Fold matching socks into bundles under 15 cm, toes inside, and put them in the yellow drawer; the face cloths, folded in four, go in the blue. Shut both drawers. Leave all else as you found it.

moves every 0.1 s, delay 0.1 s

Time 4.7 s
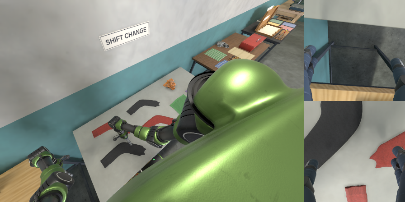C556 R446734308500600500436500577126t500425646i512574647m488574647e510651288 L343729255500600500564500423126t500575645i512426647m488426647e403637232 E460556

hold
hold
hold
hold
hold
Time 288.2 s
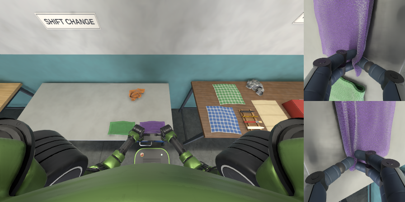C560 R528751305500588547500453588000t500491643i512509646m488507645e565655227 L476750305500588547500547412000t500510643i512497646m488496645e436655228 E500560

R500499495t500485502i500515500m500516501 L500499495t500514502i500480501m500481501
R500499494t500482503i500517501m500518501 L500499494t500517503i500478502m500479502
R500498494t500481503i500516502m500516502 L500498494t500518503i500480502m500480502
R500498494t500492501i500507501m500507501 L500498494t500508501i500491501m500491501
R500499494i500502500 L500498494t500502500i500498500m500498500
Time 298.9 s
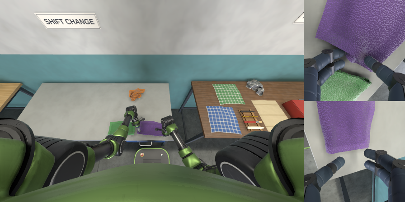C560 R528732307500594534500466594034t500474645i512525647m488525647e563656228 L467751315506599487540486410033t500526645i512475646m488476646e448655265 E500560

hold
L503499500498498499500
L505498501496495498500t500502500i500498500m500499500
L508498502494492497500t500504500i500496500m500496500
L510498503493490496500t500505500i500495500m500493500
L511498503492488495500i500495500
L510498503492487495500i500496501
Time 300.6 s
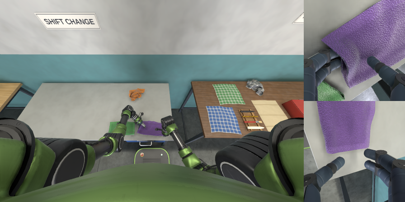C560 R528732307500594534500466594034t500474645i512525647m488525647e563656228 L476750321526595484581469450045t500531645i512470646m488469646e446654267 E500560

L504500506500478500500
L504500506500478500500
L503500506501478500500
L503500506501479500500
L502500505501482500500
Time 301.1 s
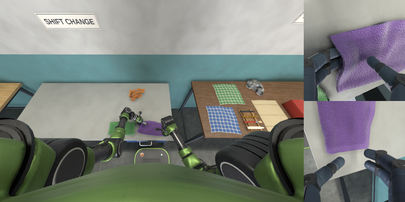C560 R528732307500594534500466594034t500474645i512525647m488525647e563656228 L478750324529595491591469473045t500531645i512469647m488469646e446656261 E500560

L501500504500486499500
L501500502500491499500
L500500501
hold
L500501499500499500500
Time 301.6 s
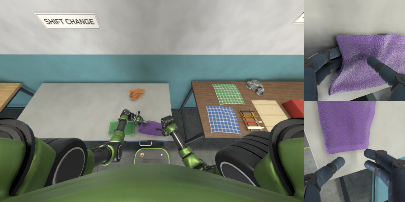C560 R528732308500594534500466594034t500474645i512525647m488525647e563656228 L478750326531595497595469490045t500531645i512469647m488469646e445656256 E500560

hold
hold
hold
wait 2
L500501502t500496500i500503500m500504500
L499501504500499501500t500495500i500505500
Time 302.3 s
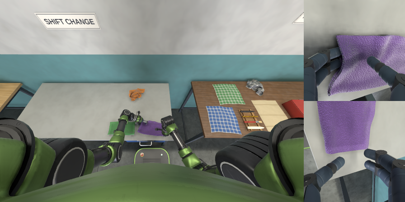C560 R528732308500594534500466594034t500474645i512525647m488525647e563656228 L478750326531595497595469491045t500531645i512469647m488469646e445656256 E500560

L498501507i500505500m500504500
L498501508t500496500i500504500m500504500
L498500510501499501500t500494498i500504499m500505499
L498500510501498501500t500499500i500501500m500502500
L498500509t500495499i500504499m500503499
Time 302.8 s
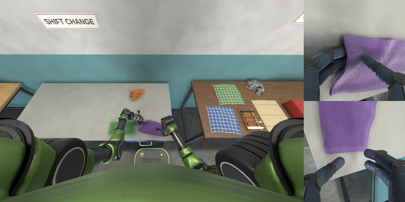C560 R528732307500594534500466594034t500474645i512525647m488525647e563656228 L478751329530595498595470492031t500524645i512477646m488476646e445656258 E500560

L499501508t500490497i500508498m500507498
L499500506500499500500t500502501i500499501m500500501
hold
hold
Lt500503501
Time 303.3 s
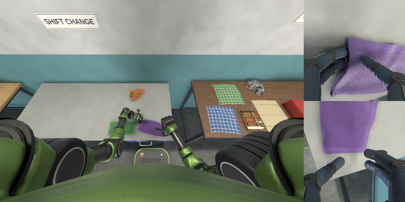C560 R528732307500594534500466594034t500474645i512525647m488525647e563656228 L477751331529596498595471494030t500524645i512478646m488477647e445656261 E500560

Li500497500
L500500499i500497500
Li500497500
Li500497501
L498500499i500497501
L496500500
L494500500i500497501
L492500500
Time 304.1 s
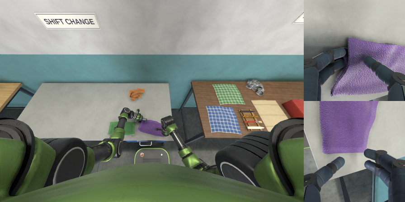C560 R528732307500594534500466594034t500474645i512525647m488525647e563656228 L477751331529596498595471494032t500525646i512477646m488476647e445656261 E500560

L491500500
L491500500
L492500500
L493499500
L494496500i500496501
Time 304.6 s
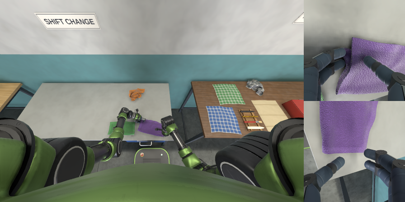C560 R528732307500594534500466594034t500474645i512525647m488525647e563656228 L474751332529596498595471494032t500525646i512476646m488476647e445655262 E500560

L495492499
L495485499i500497501
L495479499500500501500i500499500
L494473499500500503500i500502500
L494470499500500506500i500503499
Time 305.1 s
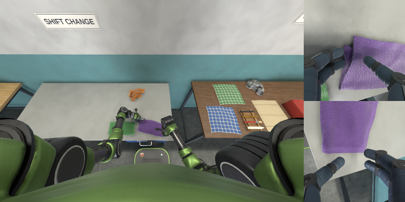C560 R535732306500594534500466594034t500474645i512525647m488525647e570655227 L479747331529596498595471494033t500525646i512473647m488476647e452655258 E500560

L494470499501500508500
L494472499501500509500
L496480499
hold
L499495499500500502500
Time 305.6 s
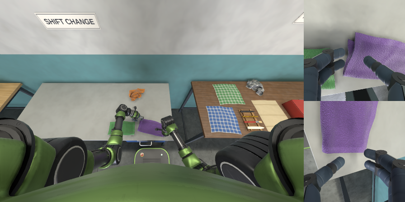C560 R528732307500594534500466594034t500474645i512525647m488525647e563656228 L469737332520598499598480494032t500525646i512476646m488476647e445657253 E500560

hold
hold
hold
B500502500
B503510500
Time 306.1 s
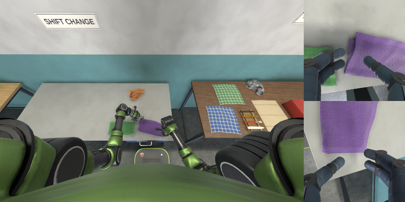C560 R524731310500594534501466594034t500474645i512525647m488525647e558655231 L466735336519598499598481492032t500525646i512476646m488476647e441656256 E500560

B507523500
B511538500
B514547500
B515549500
B513542500
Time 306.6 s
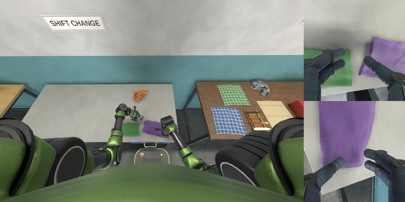C560 R523731315499594534500466594034t500474645i512525647m488525647e561655235 L464735339518598499598481494032t500525646i512476646m488476647e443656258 E500560

B508528500
B504511500
B509505500
B520510500
B534521499
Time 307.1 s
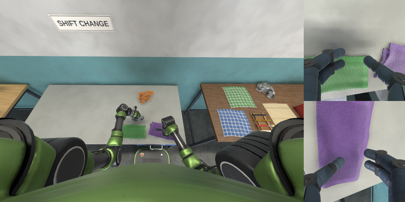C560 R534726310500594534501466594034t500474645i512525647m488525647e569649230 L475729335518598499598482493032t500525646i512476646m488476647e451651255 E500560

B544528500
B551533500
B552534501
B547531500
B538525500
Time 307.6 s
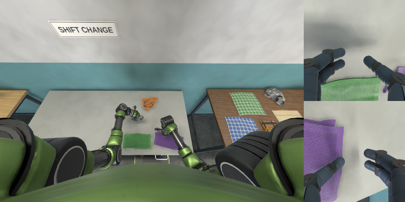C561 R524731312500594533499467594034t500474645i512525647m488525647e561654232 L465735337519598498598481494032t500525646i512476646m488476647e443656255 E500560

B526516499
B512507500
hold
hold
hold
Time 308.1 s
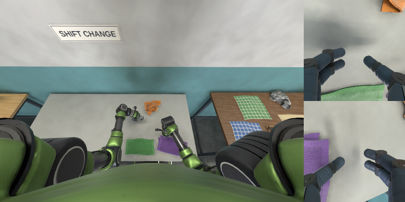C560 R527728307500594534500466594034t500474645i512525647m488525647e562651228 L467731331519598499598481494032t500525646i512476646m488476647e444653251 E500560

hold
hold
hold
hold
hold
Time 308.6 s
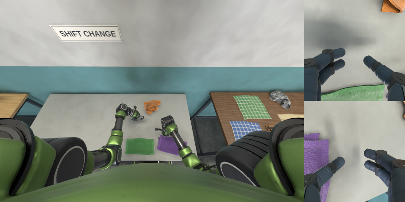C560 R529731310500594534500466594034t500474645i512525647m488525647e565655231 L470735335519598499598481494032t500525646i512476646m488476647e447656254 E500560

hold
hold
hold
hold
R501498504500504501500t500497500i500502500m500502500 L500496503500500501500t500502500i500498500m500498500
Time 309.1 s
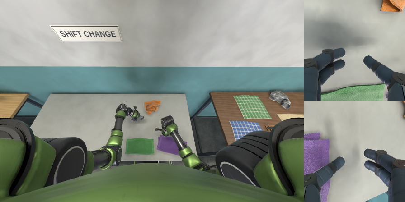C560 R528732309500594534500466594034t500474645i512525647m488525647e562656230 L469736334519598499598481493032t500525646i512476646m488476647e444657254 E500560

R502495507499509503500t500493500i500506500m500506500 L500491506501499502500t500508500i500493500m500492500
R504492513498516505500i500506500 L500485512502498503500
R504489518498520506500 L501482515502498505500
R505487523497523507500 L501479519503498505500t500502500
R504486526497524507500 L502478520503498506500
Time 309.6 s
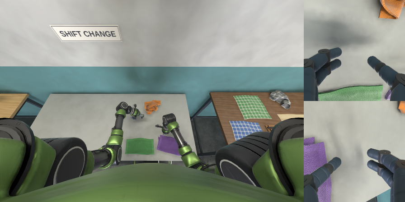C560 R529730313501595532517468593046t500468645i512531647m488531647e561656231 L469732337515599501599485494046t500533646i512469646m488469647e445657254 E500560

R504485528497525507500 L501477522503498505500
R503484529497525507500 L502477522503498506500
R503483530498525507500 L502476523503497505500
R503482531498525508500 L503476522503497506500
R502481533498525508500 L503476523503497505500
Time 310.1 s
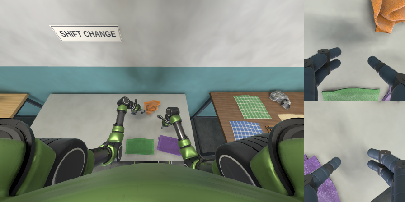C560 R530724324502596528549475583047t500467645i512531647m488531647e557657238 L469724346508600505600492497047t500533646i512469646m488468647e445657258 E500560

R501480534497524508500 L503476523503498505500
R499479536497524507500 L503475524502498505500
R498479536496523506500 L503475524501498505500
R498478537496523505500 L504474525500498503500
R497477539495522504500 L504474525499498502500
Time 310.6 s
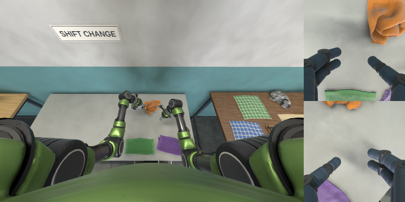C560 R530716339501597523577485562047t500467645i512531647m488531647e554657251 L470714356500600508600500500047t500533646i512469646m488468647e446655266 E500560

R497475541495521503500 L504474526499498500500
R496474543494520503500 L504473527498498500500
R496472545494520503500 L505473527498498500500
R496471547494520503500 L506473528498498500500
R496470549494520502500 L506473528498498500500
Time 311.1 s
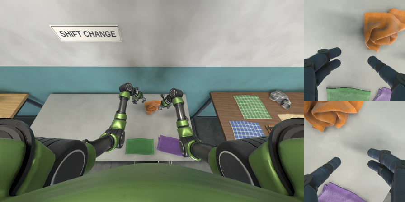C560 R529708353502599516590491542047t500467645i512531647m488531647e553655264 L472705365500600505600500503047t500533646i512469646m488468647e447653275 E500560

R495469550494520502500 L507472529498498500500
R495468552493520502500 L507471529497498500500
R495467553494520503500 L507471529
R495467553494519503500 L507472528498498500500
R495468550495518503500 L507474527498498500500
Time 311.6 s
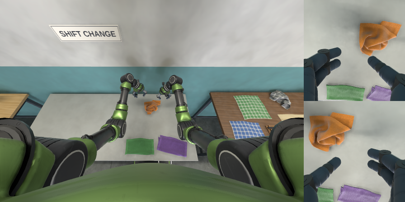C560 R527696373502600506598497517047t500467645i512531647m488531647e551648284 L474694377500600502600500505047t500533646i512469646m488468647e449647287 E500560

R495471544495515502500 L507477523
R496476536496513502500 L506481519499499500500
R497484523 L504487512499499500500
hold
L500496501
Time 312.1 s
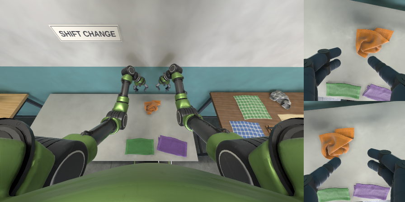C560 R523688390500600499600500500047t500467645i512531647m488531647e548638304 L474688387500600500600500508047t500533646i512469646m488468647e449641299 E500560

hold
R500498499
hold
R500499499
R500503499e500502502 L500503499e500501503
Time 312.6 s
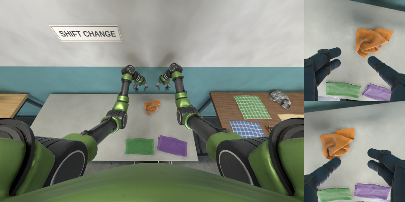C560 R523687391500600500600500499047t500467645i512531647m488531647e548638304 L474688387500600500600500508047t500533646i512469646m488468647e448641300 E500560

R500508499e500507502 L500508499e500507502
R500516498e500515502 L500516499e500515502
R500523498e500522502 L500523499e500522502
R500531499e500526502 L500530499e500526502
R500534499e500528502 L500534499e500528502
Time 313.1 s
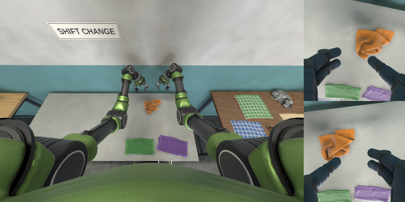C561 R524686387500600500600500499047t500467645i512531647m488531647e550636301 L476687384500600500600500508047t500533646i512469646m488468647e450639297 E500560

R500533499e500528502 L500533499e500528502
R500530499e500528502 L500531498e500528502
R500529499e500528502 L500529498e500528502
R500529498e500528502 L500528498e500528502
R500529499e500528502 L500529499e500528502
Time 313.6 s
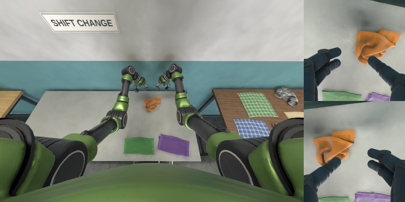C560 R523687389500600500600500499047t500467645i512531647m488531647e549635302 L475687386500600500600500507047t500533646i512469646m488468647e449638298 E500560

R500529499e500528502 L500529499e500528502
R500528499e500528502 L500529499e500528502
R500529499e500528502 L500529499e500528502
R500528499e500528502 L500528499e500528502
R500529498e500528502 L500528499e500528502
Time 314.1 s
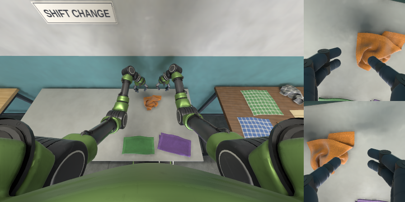C561 R526691381500600500600500499047t500467645i512531647m488531647e552639295 L478691378500600500600500508047t500533646i512469646m488468647e452642290 E500560

R500528499e500528502 L500528499e500528502
R500527499e500528502 L500527499e500528502
R500523499e500528502 L500523499e500528503
R500516499e500521502 L500516499e500521503
hold
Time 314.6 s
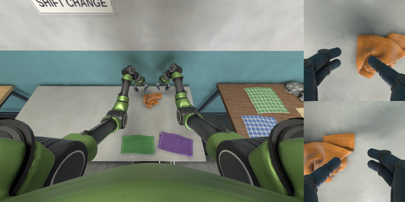C560 R525689390500600500600500498047t500467645i512531647m488531647e549638303 L476689387500600500600500507047t500533646i512469646m488468647e449641300 E500560

hold
hold
hold
R498502500 L502502499500497500500
R496505503500501500500 L505505499500493500500
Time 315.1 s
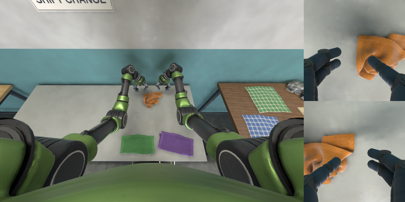C560 R525685390500600500600500500047t500467645i512531647m488531647e552635304 L477685386500600500600500509047t500533646i512469646m488468647e452639299 E500560

R493509506 L508509499500487500500
R492512507500502500500 L509512498500484500500
R491514507 L510514498501481499500
R491516506501502500500 L511516498501480499500
R491518505 L511517499501480500500
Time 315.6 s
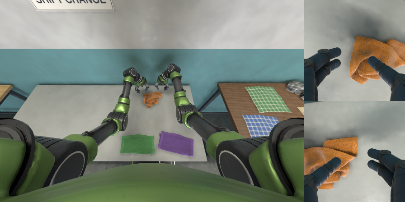C560 R524690391500600500600500497047t500467645i512531647m488531647e551634304 L482690385500600500596500528047t500533646i512469646m488468647e454641294 E500560

R491519504501502500500 L510519499501480500500
R492520503 L509520499501480500500
R493521501 L509521499500480500500
R493522500 L508522499500480500500
R494522499 L507521499500482500500
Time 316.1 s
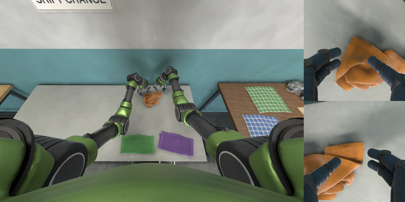C560 R522697393500600500600500495047t500467645i512531647m488531647e550633306 L485697385500600500587500550047t500533646i512469646m488468647e455643291 E500560

R495520498 L506520499501484500500
R497516498 L505517498501487500500
R498510499 L503511498
R499505499 L502506499
hold
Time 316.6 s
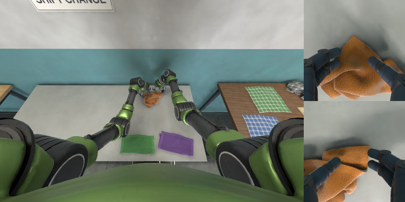C560 R520704393500600500600500495047t500467645i512531647m488531647e549631307 L487704385500600500576500565047t500533646i512469646m488468647e457645288 E500560

hold
L500499499
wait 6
R500502498 L500503499
R500507498 L500507499
R499510498 L500511499
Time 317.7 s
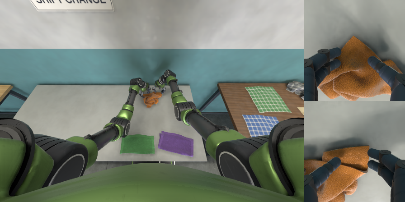C560 R520705393500600500600500495047t500467645i512531647m488531647e549631307 L487705385500600500575500566047t500533646i512469646m488468647e457645288 E500560

R499512498 L500512499
R498512498 L500513499
R498512497 L500512499
R499509497 L500509499
hold
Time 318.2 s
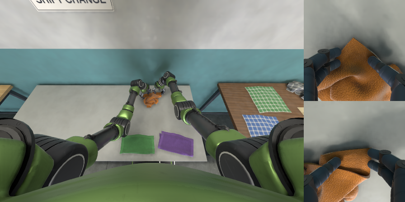C560 R519709392500600500600500495047t500467645i512531647m488531647e549630308 L487709385500600500575500566047t500533646i512469646m488468647e457645288 E500560

hold
R500502498
Rm500501500
hold
Rt500504500i500496500m500496500 Lt500495500i500504500m500505500
Ri500495500m500495500 Li500505500
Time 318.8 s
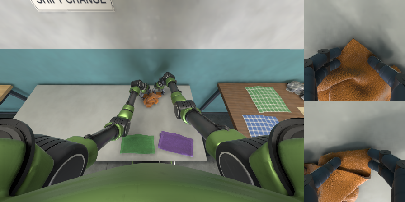C560 R517709394500600501600500497047t500468645i512531647m488531647e548629311 L486710386500600501575500566047t500533646i512469646m488468647e456644290 E500560

R500502498t500504500 Lt500495500m500505500
Rt500505500i500495500m500495500 Lt500495500i500505500m500505500
Ri500495500m500495500 Lt500495500i500505500m500505500
Rt500504500i500495500m500495500 Lt500495500i500505500m500505500
Rt500504500i500495500m500495500 Lt500495500i500505500m500505500
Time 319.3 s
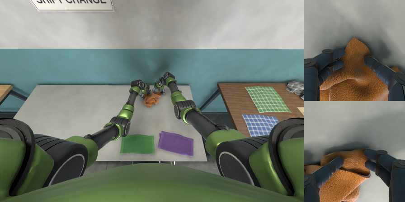C560 R517709394500600501600500497034t500473645i512524647m488524647e548629311 L486709387500600501575500566032t500525646i512477646m488475647e456644290 E500560

Rt500504500i500495500m500495500 Lt500495500i500505500m500505500
Rt500504500i500495500m500495500 Lt500495500i500505500m500505500
Rt500504500i500495500m500495500 Lt500495500i500505500m500505500
Rt500504500i500495500m500495500 Lt500495500i500505500m500505500
Rt500504500i500495500m500496500 Lt500495500i500505500m500505500
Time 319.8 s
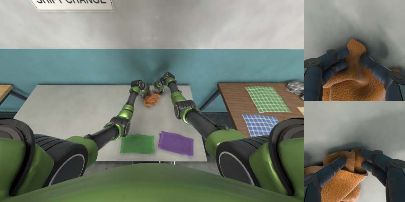C560 R517709394500600501600500497023t500478645i512517646m488518646e548629311 L486709387500600501575499566018t500518646i512484647m488482646e456644290 E500560

Rt500504500i500495500m500496500 Lt500495500i500505500m500505500
Ri500495500m500496500 Lt500495500i500505500m500504500
Rt500504500i500495500m500496500 Lt500495500i500505500m500504500
Ri500495500m500496500 Lt500495500i500505500m500504500
Rt500503500i500495500m500496500 Lt500495500i500505500m500504500
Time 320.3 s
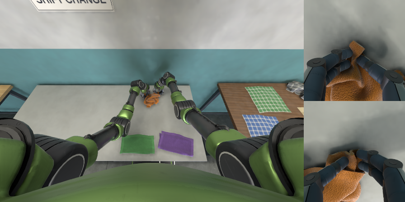C560 R517709394500600501600500497012t500483645i512511647m488512646e548629311 L486709387500600501575499566006t500511646i512490647m488487646e456644290 E500560

Rt500503501i500495500m500496500 Lt500495500i500506500m500505500
Rt500503501i500495500m500495500 Lt500494499i500506499m500505500
Rt500504501i500494500m500495500 Lt500498499i500507499m500505500
Rt500499500i500494500m500495500 Lt500499499i500508499m500505500
R501503498i500494499m500494499 Li500503498m500506499
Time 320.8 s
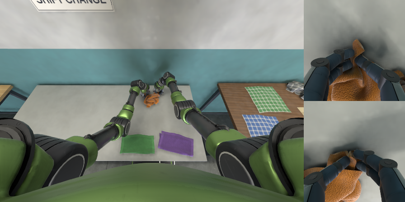C560 R517709394499600501600501497007t500484646i512506647m488510647e548629311 L486709387500600501575499566001t500510646i512492648m488491647e456644290 E500560

Ri500495499m500493499 Lm500506499
Rm500493499 Li500502498m500506499
Li500504499m500502499
Rt500506498i500494497m500495497 Lt500485493i500513495m500511495
Rt500519492i500484492m500486492 Lt500474485i500522489m500520489
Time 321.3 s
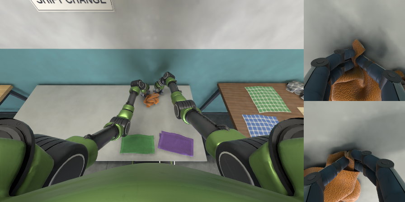C560 R517709395500600501600500497004t500482645i512503647m488504647e548629311 L486709387500600501575499566001t500511646i512493648m488493647e456644290 E500560

Rt500530483i500476485m500477486 Lt500466477i500528483m500527484
Rt500532481i500474484m500477486 Lt500468478
L500502498
Lm500525485
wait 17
R501497497500502499500 L499496498
R502490496501503499500 L499490496501500500500
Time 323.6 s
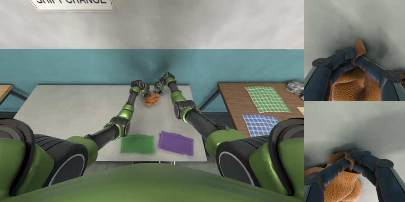C560 R517710394500600501600500497000t500485644i512501646m488501645e548629311 L486710387500600501575499566000t500508644i512495647m488495646e456644290 E500560

R503482494503504500500 L498482495502500500500
R504474493504506500500 L497474494503500500500
R504469491506508501500 L497470494504500500500
R504468490506510501500 L496469493505500500500
R504468490507512502500 L496469493506501500500
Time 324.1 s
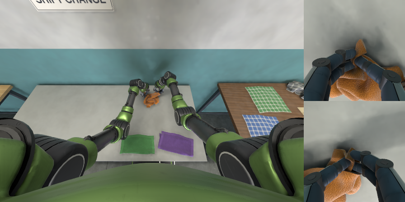C560 R520703390500600505599501488000t500485644i512501646m488501645e550636301 L487703383500600504575497566000t500508644i512495647m488495646e456646285 E500560

R505469490507514502500 L496469493507501500500
R505469489508514502500 L496469493507502500500
R505469488508515503500 L496469493508502500500
R504468488508515503500 L495469492508502500500
R504468488508515503500 L495469492508501500500
